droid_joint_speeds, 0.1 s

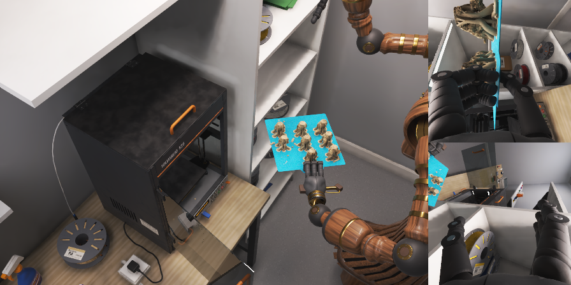R joints 74 -14 87 61 -110 -19, 580 73 864, 11 90 -41, 7 41 91, 126, tips 0 -75 145, 23 74 147, 0 74 147, -23 74 147. L joints -41 66 112 -11 37 52, 401 283 357, 55 -82 -16, -9 13 -99, 0, tips 0 0 145, 23 -11 108, 0 -12 109, -23 -11 108. Torso joints 939. Camera 140 1212 1611, 39 -51 -77, -82 -57 -3

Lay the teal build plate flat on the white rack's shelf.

[0.00, 0.00, -0.03, -0.01, 0.01, -0.02, 0.00, 0.000, 0.000, 0.000, 0.000, 0.000, 0.000, 0.000, 0.000, 0.000, 0.000, 0.000, 0.000, 0.29, -0.45, 0.34, -1.12, -0.39, 1.01, 1.00, 0.000, 0.000, 0.000, 0.000, 0.000, 0.000, 0.000, 0.000, 0.000, 0.000, 0.000, 0.000, 0.000]
